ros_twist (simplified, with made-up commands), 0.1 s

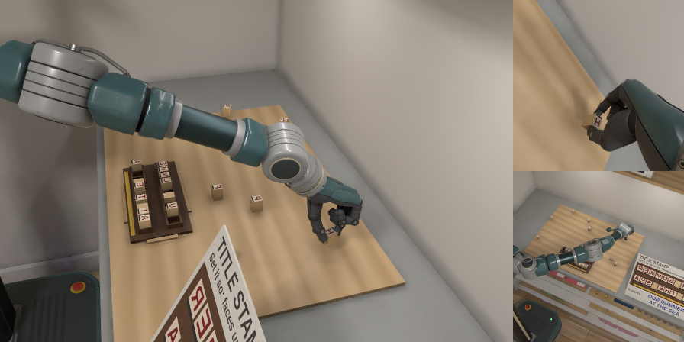R 702 -461 59, 4 -17 -98, 97 26 -1, 8, tips 15 29 124, 15 61 125, 7 44 72, -10 40 63, -21 39 57. Base. Camera 390 -1030 643, 23 78 -58, 96 -27 1

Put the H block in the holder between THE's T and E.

twist: {linear: {x: -0.071, y: 0.045, z: 0.123}, angular: {x: 0.00, y: 0.00, z: 0.63}}
gripper: {position: 0.000}
thumb: {thumb_x: 0.000, thumb_y: 0.000, thumb_z: 0.000}
index: {index_x: 0.000, index_y: 0.000, index_z: 0.000}
middle: {middle_x: 0.000, middle_y: 0.000, middle_z: -0.015}
ring: {ring_x: 0.000, ring_y: 0.000, ring_z: 0.000}
little: {little_x: 0.000, little_y: 0.000, little_z: 0.000}
cmd_vel: {linear: {x: 0.000, y: 0.000}, angular: {z: 0.00}}
